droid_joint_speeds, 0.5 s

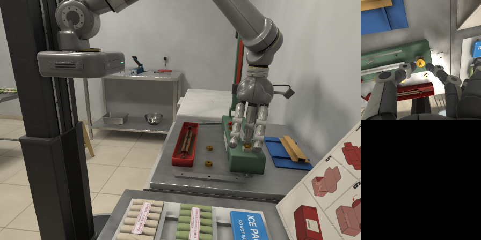R joints -12 56 -36 91 24 55 52, 644 -142 114, -1 -3 -100, -26 -96 3, 22, tips 0 -24 176, 30 124 157, 0 22 178, -30 123 158. Torso joints 945. Base. Camera 499 -794 366, -10 94 -32, 99 11 3

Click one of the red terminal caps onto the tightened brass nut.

[-0.23, -0.16, -0.06, 0.23, -0.01, -0.07, 0.13, 0.83, 0.000, -0.003, 0.000, 0.000, 0.000, 0.000, 0.000, 0.003, 0.000, 0.000, 0.002, -0.002, 0.000, 0.000, 0.000, 0.000]
